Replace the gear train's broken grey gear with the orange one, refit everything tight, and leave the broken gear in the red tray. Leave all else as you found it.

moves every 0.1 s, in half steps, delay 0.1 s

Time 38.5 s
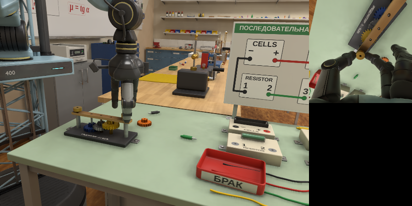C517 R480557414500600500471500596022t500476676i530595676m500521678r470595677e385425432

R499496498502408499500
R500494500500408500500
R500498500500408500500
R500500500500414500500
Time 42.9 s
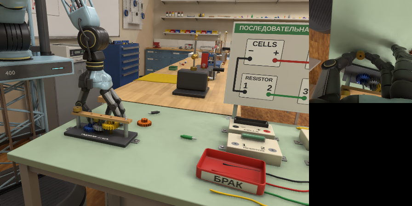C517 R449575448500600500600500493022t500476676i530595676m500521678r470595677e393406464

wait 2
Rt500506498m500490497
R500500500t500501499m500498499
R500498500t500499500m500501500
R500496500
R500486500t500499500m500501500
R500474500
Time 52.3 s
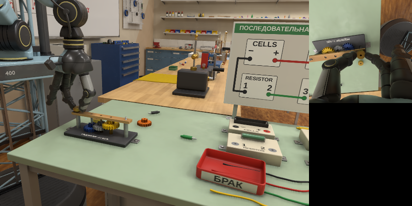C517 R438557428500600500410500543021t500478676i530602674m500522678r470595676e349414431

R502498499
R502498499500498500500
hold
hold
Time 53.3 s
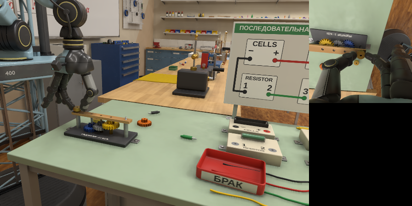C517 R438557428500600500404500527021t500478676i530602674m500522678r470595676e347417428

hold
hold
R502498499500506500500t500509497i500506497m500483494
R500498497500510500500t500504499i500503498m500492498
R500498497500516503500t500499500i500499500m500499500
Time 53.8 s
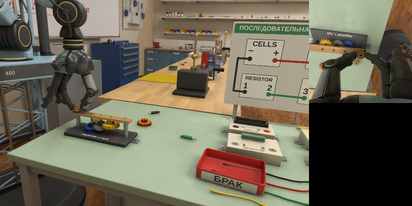C517 R438557428501600500404501528021t500478676i530603674m500523678r470595676e347417428

R502500499500526503500i500496503m500500499
R500500500500556500500t500499500i500496503m500500499
R498500501500584500500t500499500i500496503m500500499
R501500502500596500500t500497500i500504497m500501500r500505497
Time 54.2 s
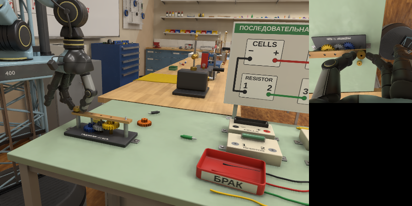C517 R438557428500600500413500549025t500477676i530602674m500525679r470595676e349414431

R501502502500600500500t500494500i500509494m500504500r500510495
R498500501500600500500i500516489r500519490
R498498501500600503500i500514490m500502499r500519488
R500500500500600503500i500513490m500500499r500515489
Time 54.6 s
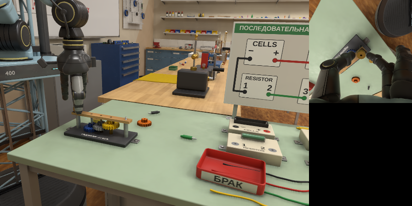C517 R438557428501600500468500595033t500472676i530609669m500528679r470606671e356407441

R500500500500600500500i500510492m500499500r500509493
R500500500500600500500i500507494r500510491
R500500500498600501500r500508493e526486535
R500500500498600501500r500503497
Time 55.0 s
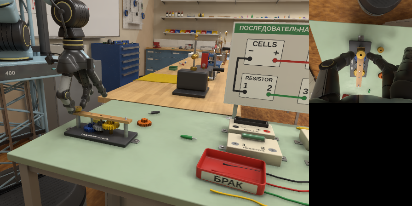C517 R438557428500600500541500591034t500471676i530623659m500528678r470621660e363403450

R498500501498600501500i500501499r500501499
R498500501500600500500
R500500500500600500500
R500498500500600500500
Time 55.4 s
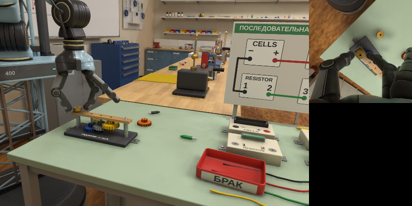C517 R439557428500600500592500538034t500471676i530624657m500528678r470624657e369400457

R500500500498600501500
R500500500498600501500
R500500500500598500500
R498500501500596500500
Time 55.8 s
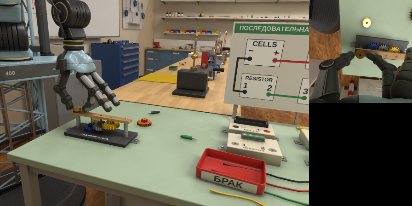C517 R439557428500600500594500465034t500471676i530624657m500528678r470625657e375398464

R498500501500596503500
R501500502500596503500
R500500500498596501500
R500500500497596500500e516496521
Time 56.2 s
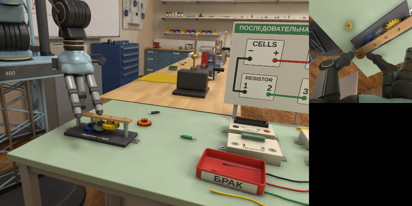C517 R439557428500600500547500412034t500471676i530624657m500528678r470625657e380398470

R500498500498596501500
R500500500500596500500
R500500500500594500500
R498500501498594501500
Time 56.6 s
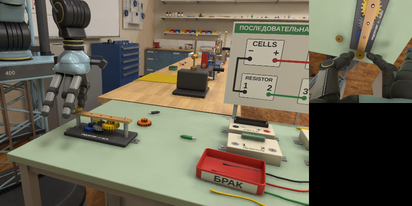C517 R439557428500600500476500403034t500471676i530624657m500528678r470625657e384397474

R500500500498596501500
R500500500498596501500
R500500500498596501500
R500500500498598501500
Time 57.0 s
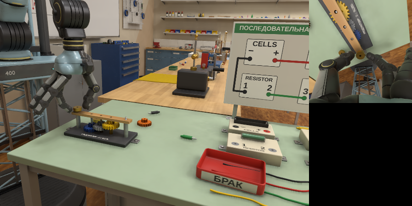C517 R439557428500600500418500442034t500471676i530624657m500528678r470625657e389398480

R500500500498600501500
R500500500498600501500
R500500500498600501500
R500502500498600501500
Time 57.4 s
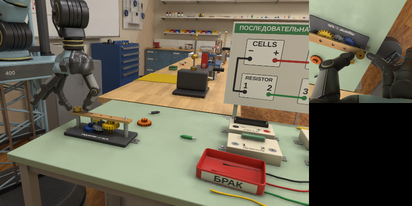C517 R439557428500600500401500513034t500471676i530624657m500528678r470625657e394399486

R500500500498588501500e521506522
R500500500500550500500
hold
hold
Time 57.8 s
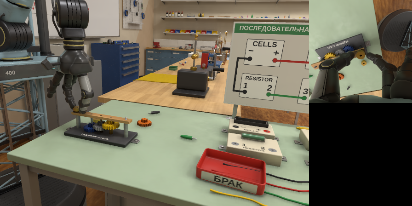C517 R439557428500600500425500566034t500471676i530624657m500528678r470625657e399400491

hold
Rt500503500m500497500
R500498500500496500500t500505500m500494500
R500498500500494500500t500505500
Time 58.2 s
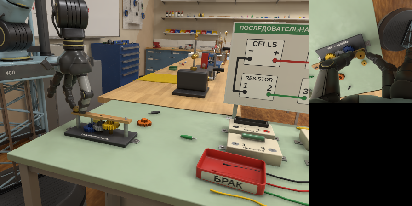C517 R439557428500600500425500566033t500471676i530624657m500527678r470625657e399400491

R500500500500494500500t500505500m500494500
R500500500500492500500t500505500m500499500
R500500500500482500500t500501500m500496499
R500500500500450500500t500504498i500497503m500490496r500497503
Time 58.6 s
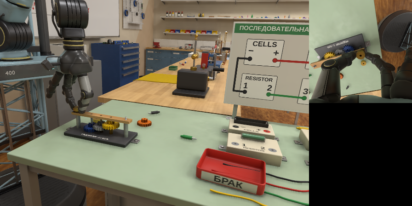C517 R439557428500600500422500563024t500476676i530624657m500523679r470625657e398399490

R500500500500418500500t500508497i500493506m500485495r500493506
R499500498502402499500t500509496i500493506m500484494r500493506
R500500500502398499500t500509497i500492506r500492506
R500500500502400499500i500492506r500492506
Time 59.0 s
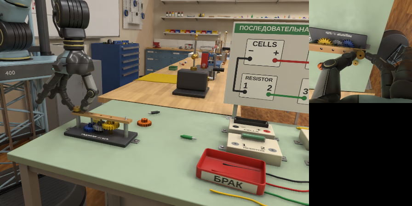C517 R439557428500600500401500515022t500476676i530619662m500522678r470619662e395399486

R500498500502402499500i500492506r500492506
R500498500502404499500i500492505r500492505
R500500500500404500500i500492505r500492505
R499500498500404500500i500492505r500492505
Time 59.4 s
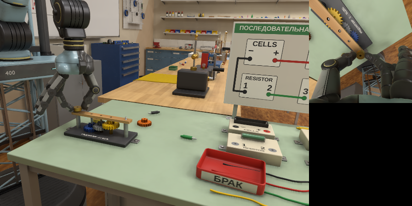C517 R439557428500600500417500445022t500476676i530610669m500522678r470610669e390398481

R499498498502404499500i500492505r500492505
R499498498502404499500
R499500498502404499500
R500500500502404499500
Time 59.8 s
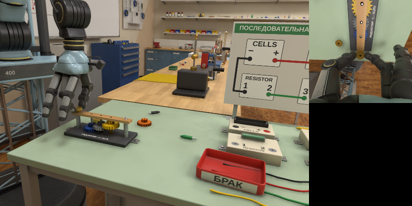C517 R439557428500600500474500403022t500476676i530600674m500521678r470600674e385397476

R500498500502404499500e472502469
R499498498502404499500
R497500500502404499500
R500500500502404499500
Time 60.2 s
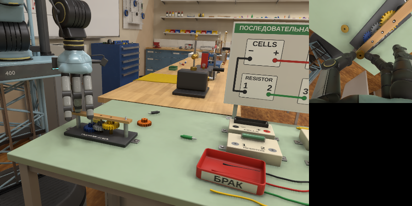C517 R439557428500600500544500410022t500476676i530599675m500521678r470599675e380398470

R499498498502404499500
R499498498500402500500
R500500500500400500500
R500500500502400499500
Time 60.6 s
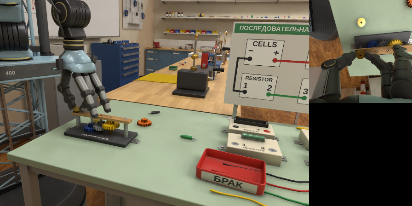C517 R439557428500600500593500462022t500476676i530599675m500521678r470599675e375398464

R499498498502400499500
R499498498502400499500
R499500498500400500500
R499498498500398500500e468512461
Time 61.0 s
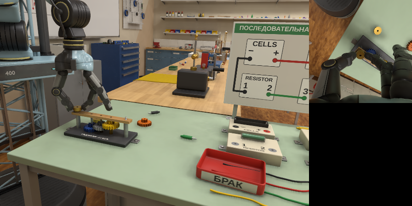C517 R438557428500600500594500535022t500476676i530599675m500521678r470599675e370400458

R499498498500398500500
R499498498502400499500
R500498500502400499500
R499498498502400499500
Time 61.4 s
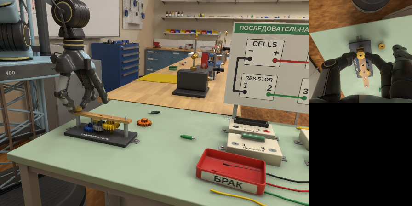C517 R438557428500600500544500590022t500477676i530599675m500522678r470599675e363402450

R499500498500400500500
R500498500500400500500
R500498500500398500500
R500498500502398499500
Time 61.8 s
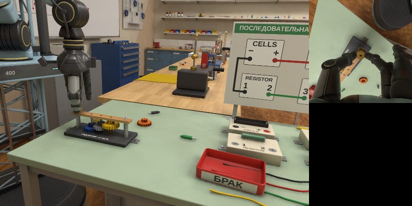C517 R438557428500600500471500596022t500477676i530599675m500522678r470599675e357407441

R500498500502400499500e462534449
R499498498500402500500
R499498498500414500500
R500498500500448500500
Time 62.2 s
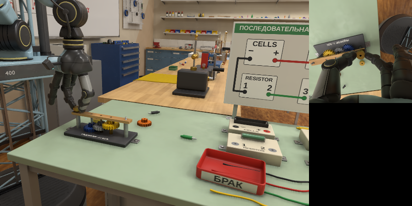C517 R438557428500600500413500550022t500477676i530599675m500522678r470599675e350414431

hold
hold
R500500500500500500500
hold
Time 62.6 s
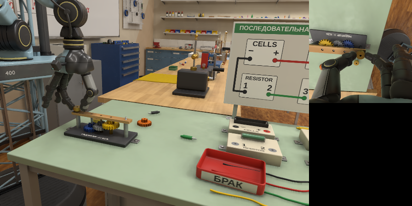C517 R438557428500600500404500528022t500477676i530599675m500522678r470599675e347416428

hold
hold
hold
R500500500500500500500
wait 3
R499498498500504500500t500506498m500490497
R499496498500508500500t500501500m500498500
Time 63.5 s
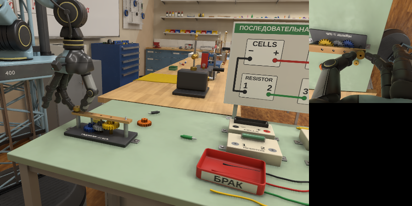C517 R438557428500600500404500527022t500477676i530599675m500522678r470599675e347416428

R499498498500514500500t500499500m500501500
R499498498500526500500
R500500500500554500500t500499499m500500499
R500500500500580500500t500499500m500501500
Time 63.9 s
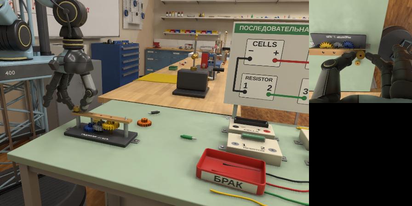C517 R438557428500600500408500538025t500475676i530599675m500524679r470599675e348415430

R501500502500596500500t500496500m500504500
R500500500500600500500m500504500
R498500501498600501500i500503498r500503498
R498498501498600501500i500514492m500501500r500513492
